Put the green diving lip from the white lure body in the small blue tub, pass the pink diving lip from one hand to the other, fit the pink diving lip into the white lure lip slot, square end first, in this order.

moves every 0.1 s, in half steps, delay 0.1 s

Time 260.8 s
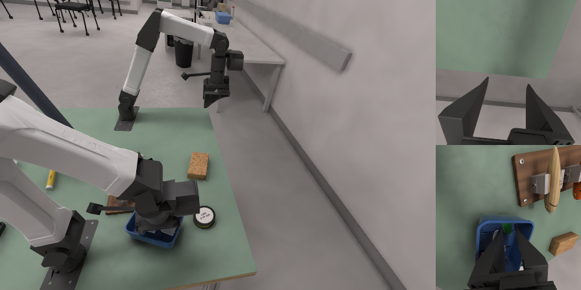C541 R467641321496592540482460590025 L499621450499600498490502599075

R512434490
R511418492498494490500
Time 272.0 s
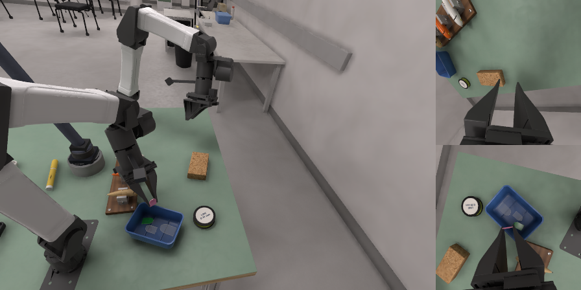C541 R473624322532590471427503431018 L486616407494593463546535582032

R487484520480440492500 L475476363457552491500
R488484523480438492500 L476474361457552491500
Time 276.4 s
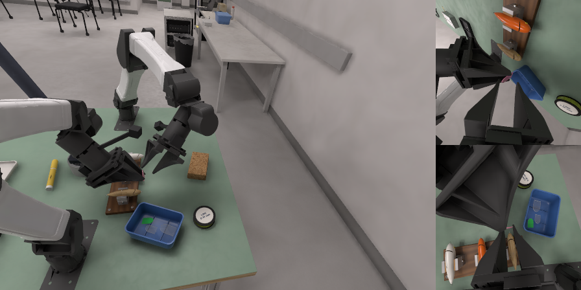C541 R463621340558581497521482404018 L465616343455564438579561506032

R504494514
hold
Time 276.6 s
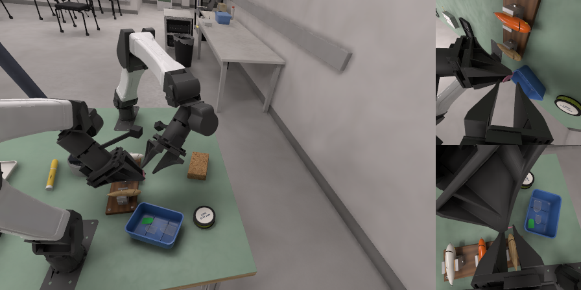C541 R463621340558581497521482404018 L465616343455564438579561506032

hold
R503494506500500500500
R504496502496500498500
R504494500496500500500
R506492501
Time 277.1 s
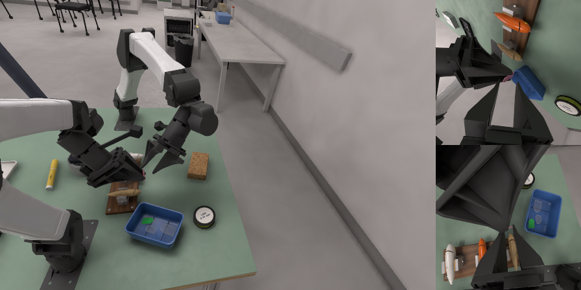C541 R463621341558581497521482404018 L465616343455564438579561506032

R507488504
R508484506
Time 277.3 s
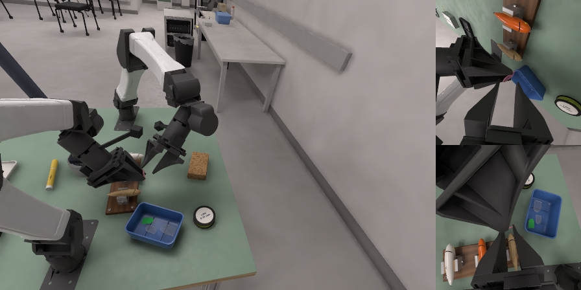C541 R463622340558581496521481404018 L465616343455564438579561506032

R506482510498498499500
hold
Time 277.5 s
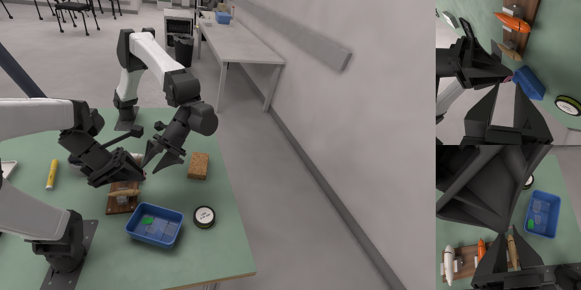C541 R464621340558581496521480404018 L465616343455564438579561506032

R503486506
hold
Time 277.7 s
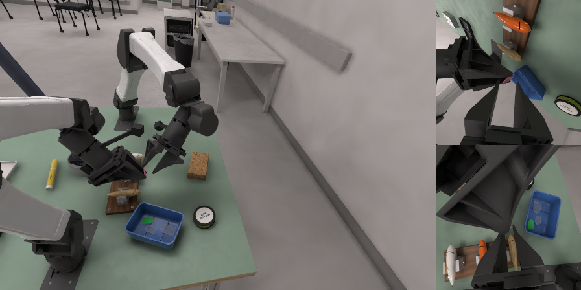C541 R464620341558581497521481404018 L465616343455564438579561506032

hold
R503492504500500500500
R500492504501502498500
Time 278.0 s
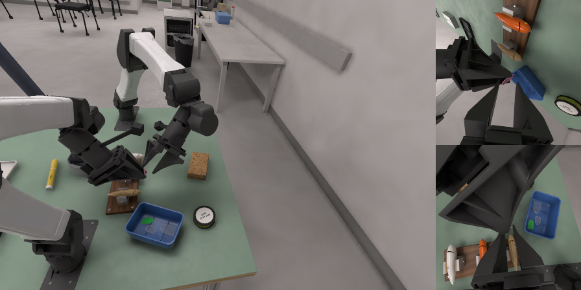C541 R464620341558581496522480404018 L465616343455564438579561506032

R499492506503502499500
R498490508
R497488510
R499486511
R499486511
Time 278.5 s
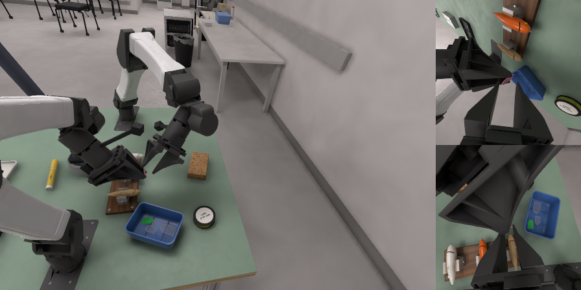C541 R464620341558581496522480404018 L465616343455564438579561506032

hold
hold
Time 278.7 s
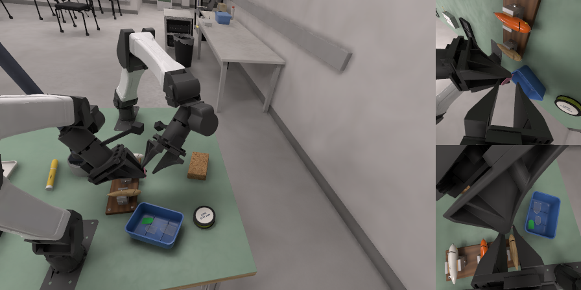C541 R464620341558581497521481404018 L465616343455564438579561506032

hold
L496514500504500502468
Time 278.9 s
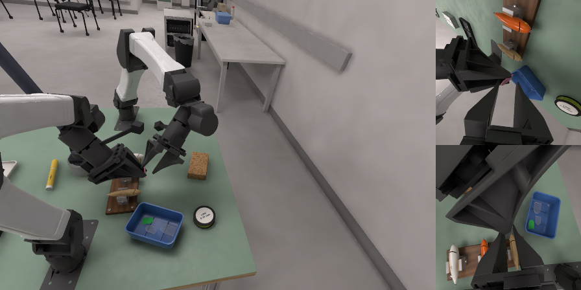C541 R464619342558581497521481404018 L465616343455564438579561506032

hold
L497514501
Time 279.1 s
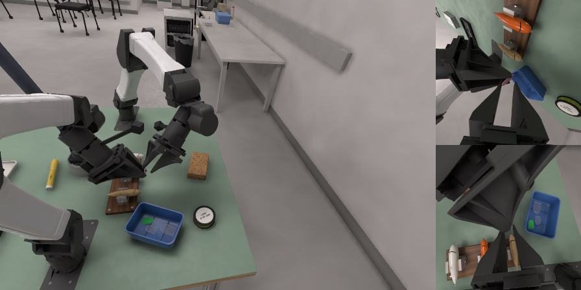C541 R463620341558582496521480404018 L464616343454563437578563505003

hold
hold
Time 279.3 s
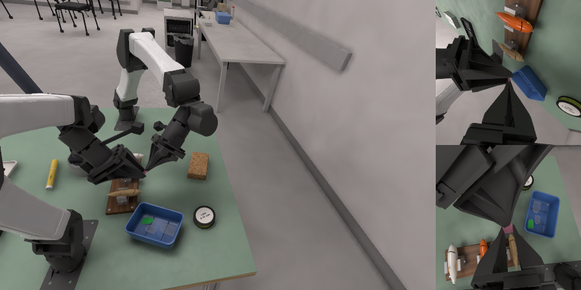C541 R463620341558582496521480404018 L464616343454563437578562505000

hold
R500488509504500497514
hold
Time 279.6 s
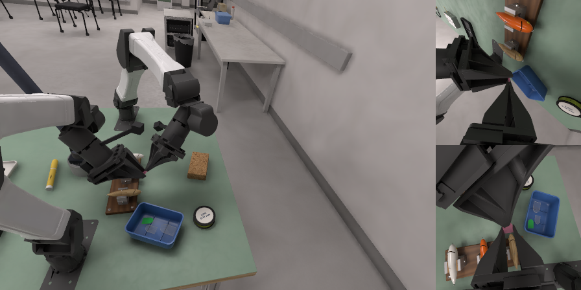C541 R463620341558582496521480404018 L464616343454563437578562505000

hold
hold
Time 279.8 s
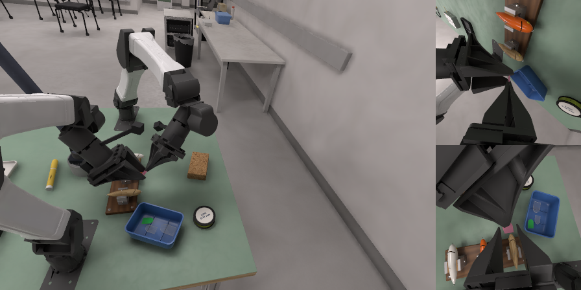C541 R463620341558582496521480404032 L464616343454563437578562505000

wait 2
L506506505504500502500
L513498509501500503500
L520484513
L525472517
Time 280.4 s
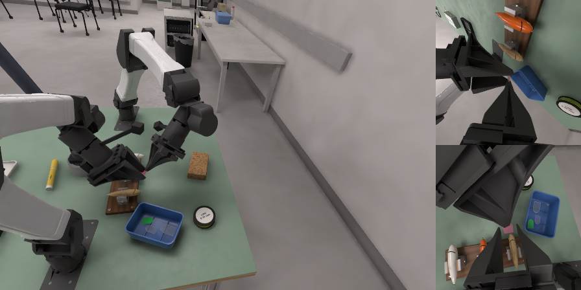C541 R463620341558582496521480404032 L465616343454563437578562506000

L520462540498500504500
L503464567500500509500
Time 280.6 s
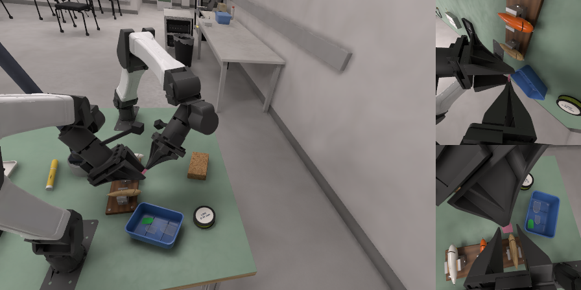C541 R463620341558582496521480404032 L466614344454563437578562505000

L479486600505500516500
L459502625505500521500
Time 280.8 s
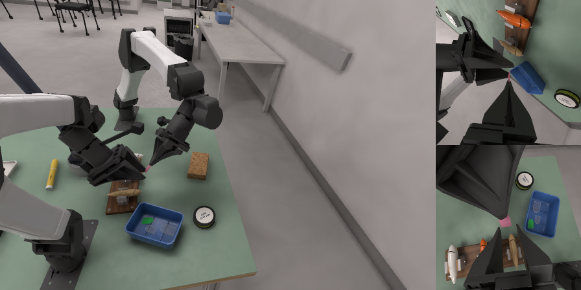C541 R463620341558582496521480404032 L468612346455563437579562506000

L443510639504500522500
L439514637503502520500
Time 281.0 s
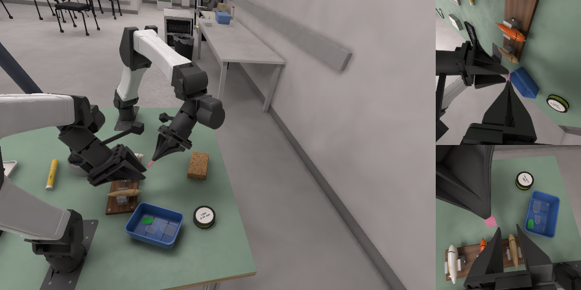C541 R463620341558582496521480404032 L466615356452563440574566510000

L444522624502502514500
L451528605502504510500
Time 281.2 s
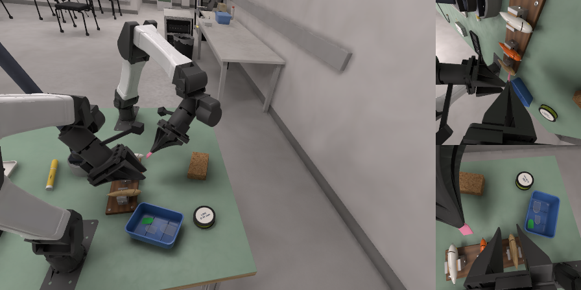C541 R463620341558582496521480404032 L462616364449563441571569513000

L458528564497504505500
L468522522492504503500
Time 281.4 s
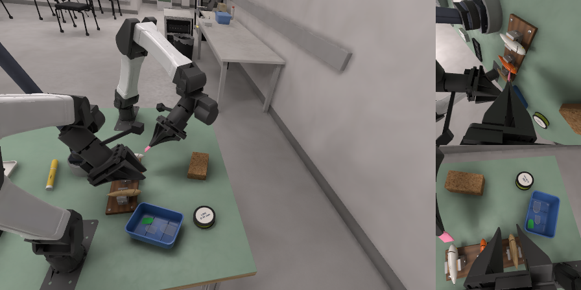C541 R463620341558582496521480404032 L459619373447562442568572515000

L478516495
L490508484487502495500
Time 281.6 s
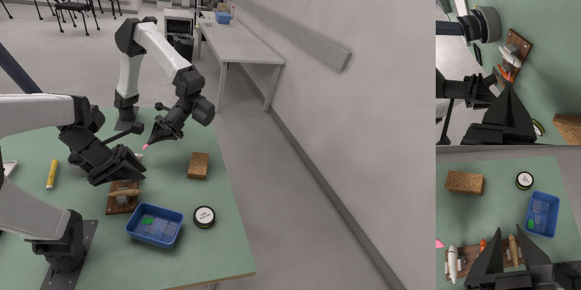C541 R463620341558582496521480404032 L455622377444561444566574516000

L496502482
hold
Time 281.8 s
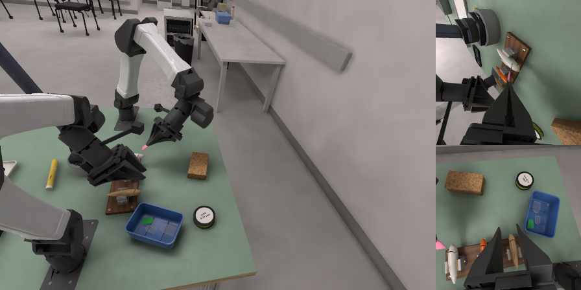C541 R463620341558582496521480404032 L455624377444561444566574515000

hold
hold
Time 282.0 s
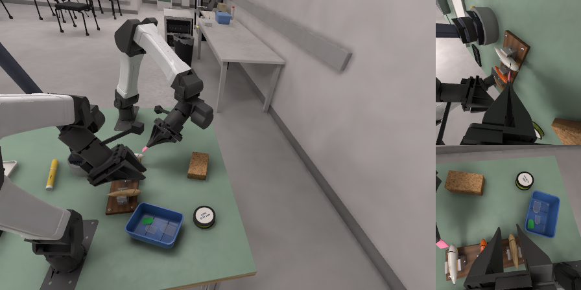C541 R463620341558582496521480404032 L455625377445561443566573514000

L494496495499500502500
L494504499507500504500
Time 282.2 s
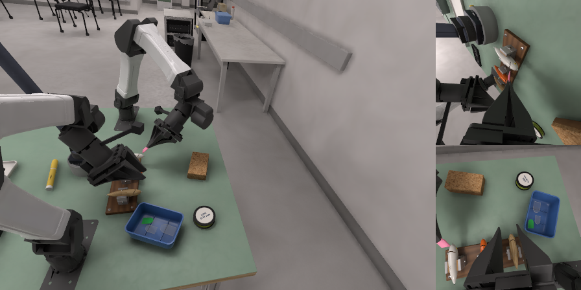C541 R463620341558582496521480404032 L455625376445561443567573513000

L494506499511502506500
L492508498
L492510498512504507500
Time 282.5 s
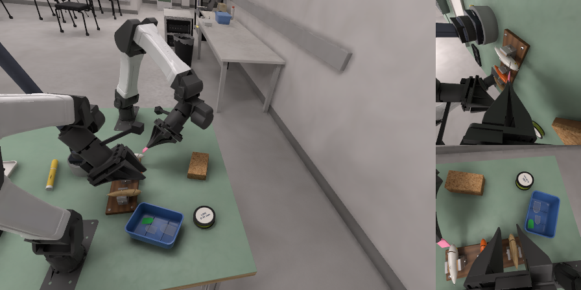C541 R463620341558582496521480404032 L455625376445561443567573514000

L492514498514504507500
L491522500513504505500
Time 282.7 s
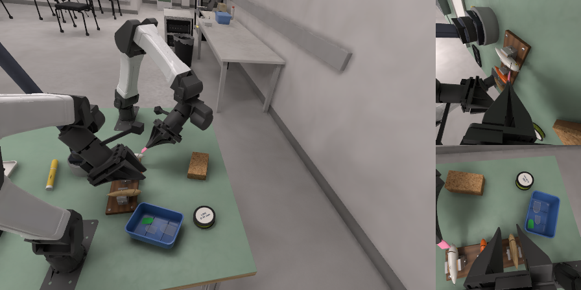C541 R463620341558582496521480404032 L454625376444561444566574514000

L488526501
L486514497504502500500
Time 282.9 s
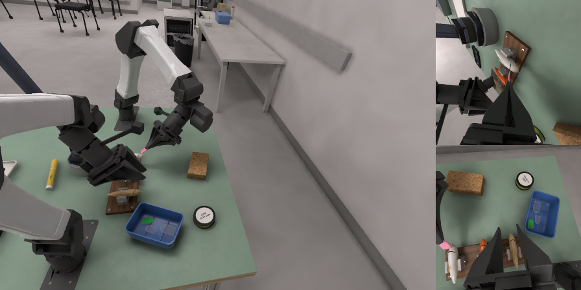C541 R463620341558582496521480404032 L454626376443561445565574515000

L486498493498500499500
L485496494496500498500
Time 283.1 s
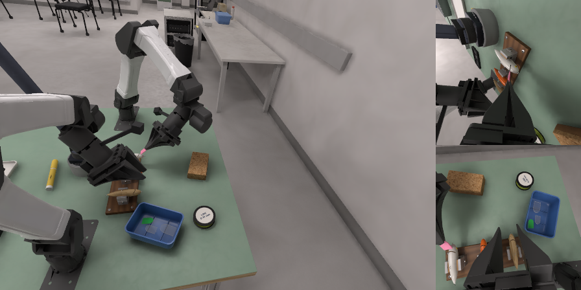C541 R463620341558582496521480404032 L454626376442561446565574515000

L489494494
hold
